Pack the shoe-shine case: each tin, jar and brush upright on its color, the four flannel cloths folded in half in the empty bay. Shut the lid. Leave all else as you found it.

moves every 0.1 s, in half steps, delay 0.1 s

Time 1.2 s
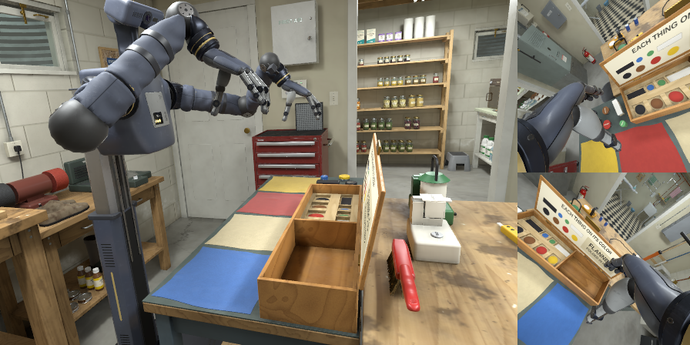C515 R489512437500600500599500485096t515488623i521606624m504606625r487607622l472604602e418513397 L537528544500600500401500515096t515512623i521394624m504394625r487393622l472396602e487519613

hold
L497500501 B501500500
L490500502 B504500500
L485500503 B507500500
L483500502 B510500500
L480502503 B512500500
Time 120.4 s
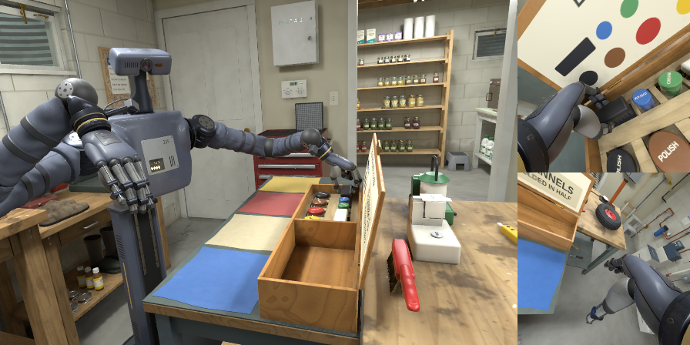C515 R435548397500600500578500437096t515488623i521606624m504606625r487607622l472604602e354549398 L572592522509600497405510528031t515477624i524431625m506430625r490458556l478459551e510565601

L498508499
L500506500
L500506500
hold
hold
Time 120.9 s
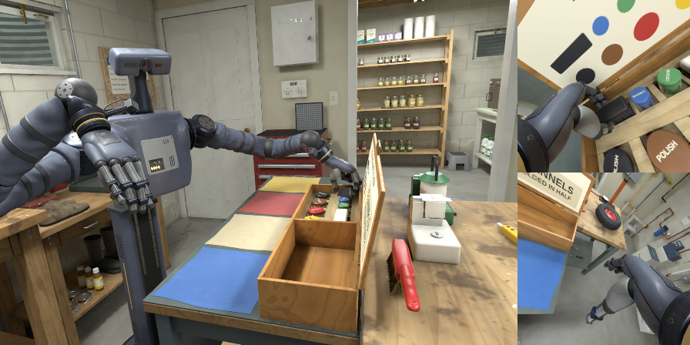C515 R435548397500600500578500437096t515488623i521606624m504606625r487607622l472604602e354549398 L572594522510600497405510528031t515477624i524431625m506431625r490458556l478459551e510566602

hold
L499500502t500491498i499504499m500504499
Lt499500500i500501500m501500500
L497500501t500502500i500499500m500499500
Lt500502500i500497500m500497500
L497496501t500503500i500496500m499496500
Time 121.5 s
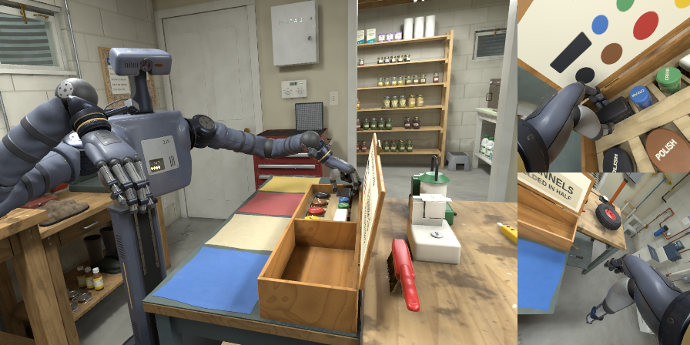C515 R435548397500600500578500437096t515488623i521606624m504606625r487607622l472604602e354549398 L571595522509600497405510528035t514479624i524429625m506429625r490458556l478459551e510566602

L499494502
L500490500m500498500r500500501l500500501
L500486500r500501502
L500480500
L500476500t501500500r500500502l500500502
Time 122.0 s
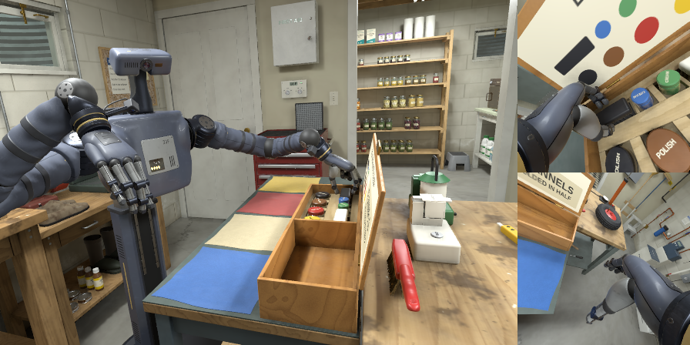C515 R435548397500600500578500437096t515488623i521606624m504606625r487607622l472604602e354549398 L571592522509600497405510528041t514482624i524426625m506426625r490458557l478458552e510565602

L500476500i500499500r500503504l501502504
L500480500r500501506l501501503
L500488500
Lr500499503l501501503
Lr500500502
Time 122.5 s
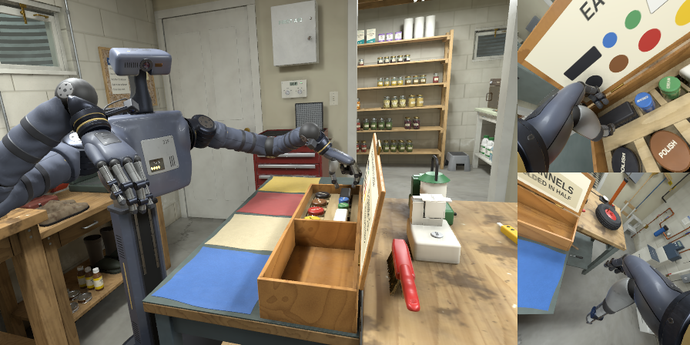C515 R435548397500600500578500437096t515488623i521606624m504606625r487607622l472604602e354549398 L571587522509600497405510528041t515482624i524425625m506426625r490460564l478460556e511564601

Lr500500502l500501503
Rt500504501i500496501m500496500r500496500l500497502 L497498501
R504504502500498500500t500512501i500488501m500488500r500488500l500491505 L493492501500502500500
R507508504500496500500t500511501i500487501m500488500r500488500e493492501 L488484501500504500500
R510516507500494500500t500513500i500488500m500488500r500488500l501491504e486488501 L478472502501506503500
R511524508500492500500t500512500i500489500m500488500r500488500l501490503 L470462502502506505500
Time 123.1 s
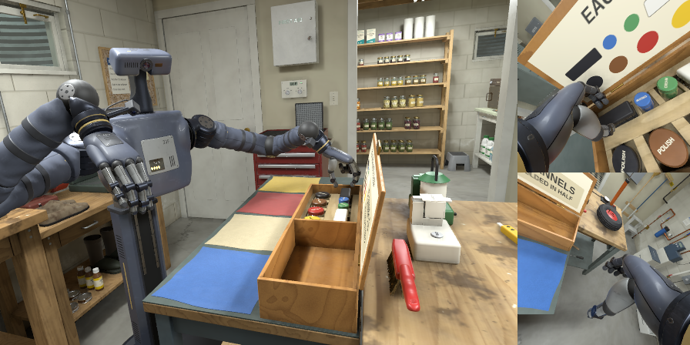C515 R436549398500600500579500439082t515498624i521594626m504596625r488596622l472597606e353549398 L570585522509600497405510530041t515482624i524425625m506426625r490460566l478461559e511563602

R518536512500488500500t500512500i500489500m500488500r500488500l501490502 L456462493502506505500
R530548516500484500500t500513500i500489500m500488500r500488500l500488501 L447468481502508505500
R533554518500478500500t500511500i500489500m500488500r500488500l500488500 L444478470503508504500
R533552520500476500500t500503500i500498500m500499500r500495500l500494500 L445488464501508503500
R522536514501482498500t501514498i500493499m500496499r500495500l500496500 L443496458501508503500
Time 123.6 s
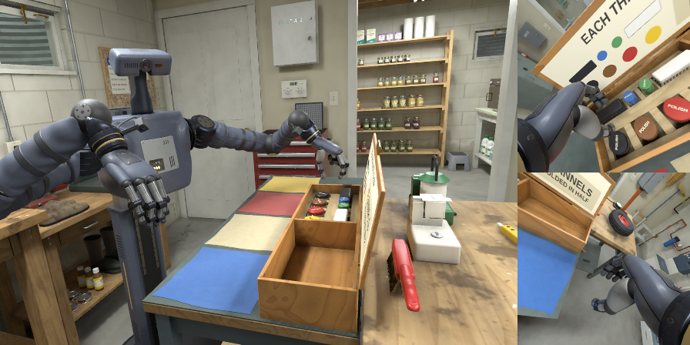C515 R443562402499600500588501452044t515517624i521576626m504577625r488577622l473578609e353553398 L556576517505600498407506537041t515482624i524425625m506426625r490460566l478461559e513562599

R510518507t500502500i500497500m500497500r500498500 L439502456501506503500
R504506502498498499500t500501500i500497500m500498500 L439502456501506503500
R502502501t501511498i500492499m500495500 L440500454501506503500
R502502501500498500500t500499500i500501500m500499500 L440502454501506503500
Ri500502500 L442502455502506501500e510508451
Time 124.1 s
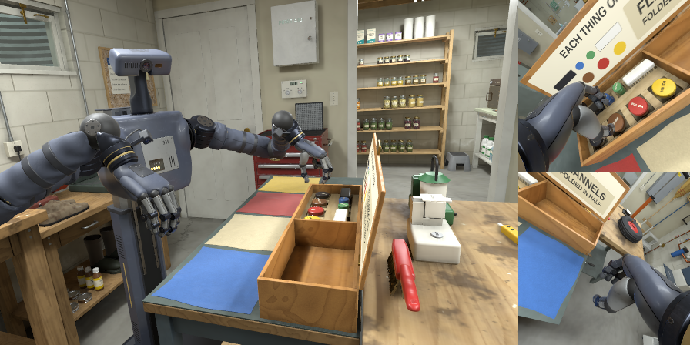C515 R445566404500600500591500458030t516526623i521569625m504573625r488574622l473576609e353554399 L539576505503600499410503543041t515482624i524425625m506426625r490460566l478461559e516566587

R502502501 L442502455502506501500e510506448
R502504501 L440500454501506503500e511498449
R504506502500498500500 L439502456501506503500e515480456
R506512506500494500500 L439502456499506502500e515470458
R517530511500486500500 L440502454499506502500e515470456
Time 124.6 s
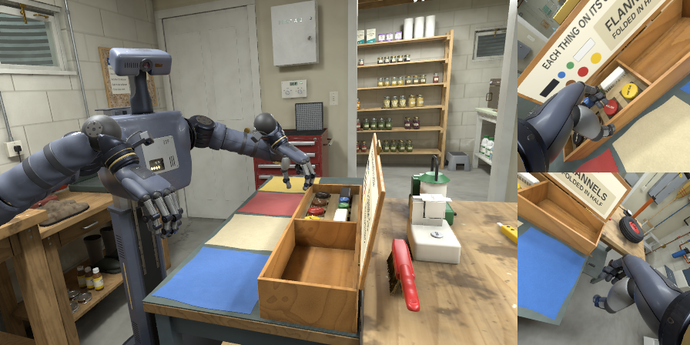C515 R446567404500600500591500459038t515521624i521573625m504573625r488574622l473576609e354555399 L523577493502600500412502547041t515482624i524425625m506426625r490460566l478461559e519564574

R529550518500478500500 L442506455501506503500e514468453
R533556518500478500500 L442510455501506503500e510468451
R533554520500480500500 L442512455e507468445
R529550518500484500500 L442516455500504500500e505470444
R526544516500486500500 L444520456e504470446
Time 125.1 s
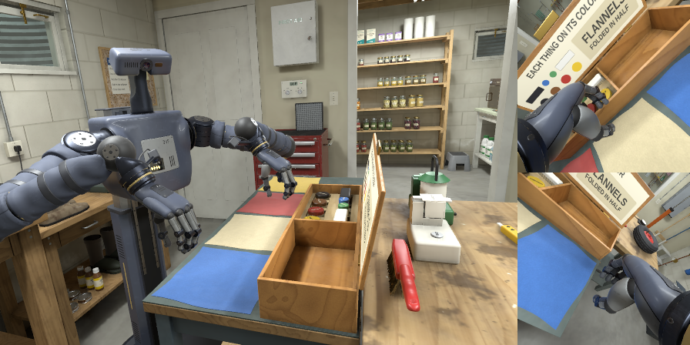C515 R453579408499600500597501475038t515521624i521573625m504573625r488574622l473576609e357560399 L508579482501600500414501551041t515482624i524425625m506426625r490460566l478461559e522557563

R520532513501490498500 L446522457499502502500e502464446
R514520508501494498500 L447524456499502502500e497464442
R508516506500494500500 L447522456500504500500e489484435
R508516506500494500500 L444522456e484494432
R510516507498494499500 L444524456500502500500e483486434
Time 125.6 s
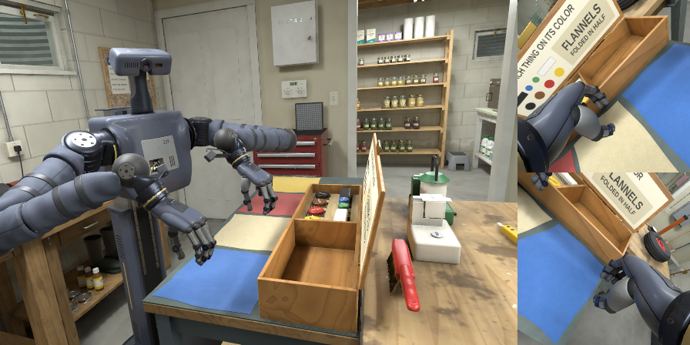C515 R459588411499600500599501485038t515521624i521573625m504573625r488574622l473576609e360565400 L491586468501600500416501554041t515482624i524425625m506426625r490460566l478461559e520549542

R511516506498496499500 L446524457
R509514505500496500500 L452520463500502500500
R507510504500496500500 L460516469
R504508505 L471512478499502502500
R504506505500498500500 L481508485
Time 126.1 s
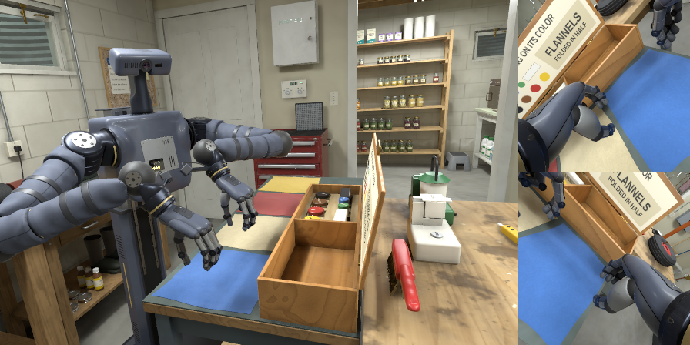C515 R461591412500600500599500489038t515521624i521573625m504573625r488574622l473576609e362567401 L479591458501600500416501555041t515482624i524425625m506426625r490460566l478461559e515549529

L490504493
hold
hold
hold
Lt500503500i499495501m500498500r500500501
Lt500512501i499488502m500490501r500503512l501502505
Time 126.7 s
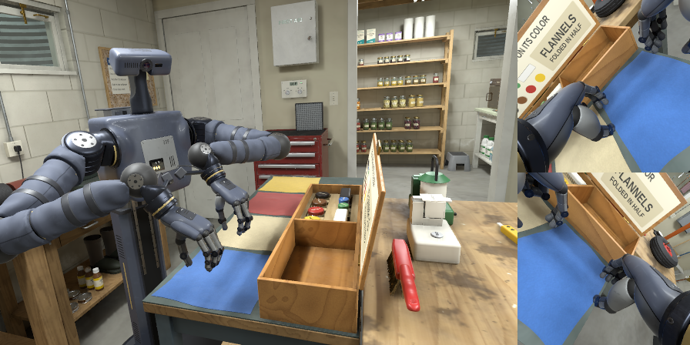C515 R461592413500600500599500490038t515521624i521573625m504573625r488574622l473576609e362567401 L477592456500600500417500555042t515482624i524424625m506425625r490460566l478461559e513550527

Lt500523501i498477501m499479502r498488541l501499526
Lt500524499i497477499m498477501r496461554l497476546
Lt500519497m498478499r497435541l492440539
Li499491497r500451517l492438517
Lr501474501l497461498
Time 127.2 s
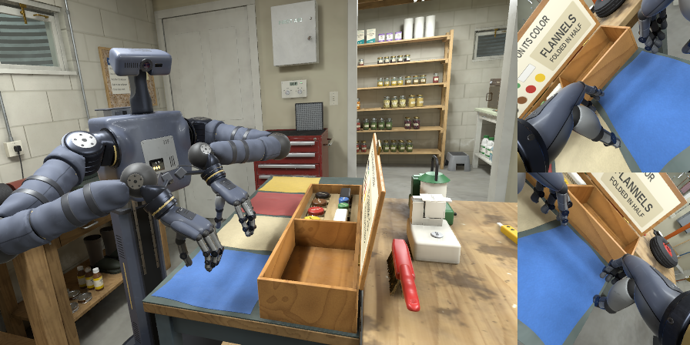C515 R461592413500600500599500490038t515521624i521573625m504573625r488574622l473576609e362567401 L477592456500600500417500555096t515510623i521397625m504396626r487406624l472411609e514550527

Li500497499r501487498l500485494
Lr500491498l500494497
hold
hold
hold
hold
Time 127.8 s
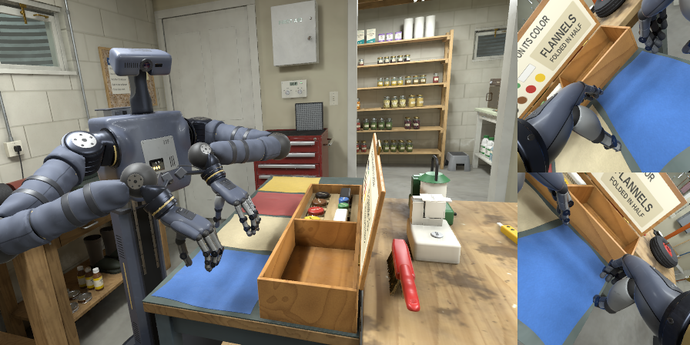C515 R461592413500600500599500490038t515521624i521573625m504573625r488574622l473576609e362567401 L477592456500600500417500555096t515512623i521394624m504394626r488393622l472396602e514550527

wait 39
R498500499 L498500499
R495500497 L496500498500502500500 B500500503
R493500496500502500500 L497500496 B500500506
R495500497 L497500496500502500500 B500500510
R493500496500502500500 L494500494500502500500 B500500512
R488500493500504500500 L491500491500504500500 B500500515
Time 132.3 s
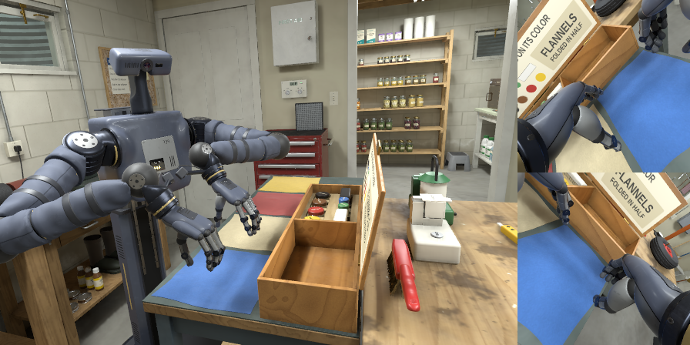C515 R463592413500600500600500491038t515521624i521573625m504573625r488574622l473576609e363567400 L477592457500600500416500555096t515512623i521394624m504394626r488393622l472396602e513550528

R481500490500504500500 L489500487500504500500 B500500517
R477500488500504500500 L485500485500506500500 B500500519
R474498486500506500500 L484500483500506500500e492492482 B500500520
R471498482500508500500 L481500481500506500500 B500500521
R469500481500508500500 L480498478500508500500 B500500522
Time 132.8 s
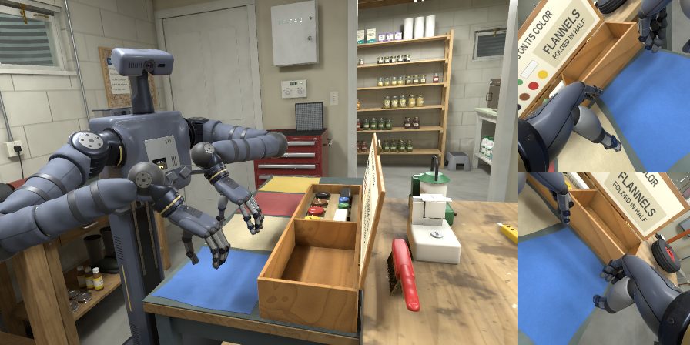C515 R465592415500600500600500493038t515521624i521573625m504573625r488574622l473576609e365565399 L479593459500600500415500553096t515512623i521394624m504394626r488393621l472396602e512550532

R467500482500508500500 L478498477500508500500 B500500522
R467500482500508500500 L478500477498508499500 B500500522
R466500479500508500500 L479500475498508499500 B500500522
R466500479500508500500 L479500475500508500500 B500500521
R466500479500508500500 L478500477500508500500 B500500520
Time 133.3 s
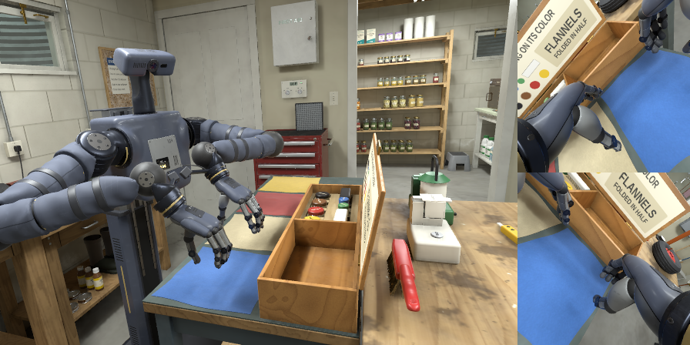C515 R466592415500600500600500494038t515521624i521573625m504573625r488574622l473576609e365557396 L480592459501600500415501552096t515512623i521394624m504394626r488393621l472396602e508549536

R467500480500508500500 L478500477500508500500 B500500518
R469500481500508500500 L480500478500508500500 B500500516
R471500482500508500500 L481500481500508500500 B500500513
R474500486502506501500 L484500483499506502500 B500500511
R479498489502504501500 L486500484499504502500 B500500508
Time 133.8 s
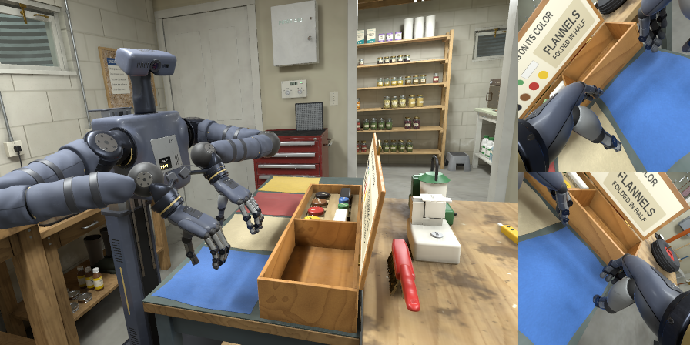C515 R464592414500600500600500492038t515521624i521573625m504573625r488574622l473576609e362548395 L479593459500600500416500554096t515512623i521394624m504394626r488393621l472396602e505550538

R484498492500504500500 L489498487500504500500e495492488 B500500505
R486500492 L491498491500504500500
R488500493500502500500 L494500494
R491500495500502500500 L494500494498502499500
R495500497 L496500495
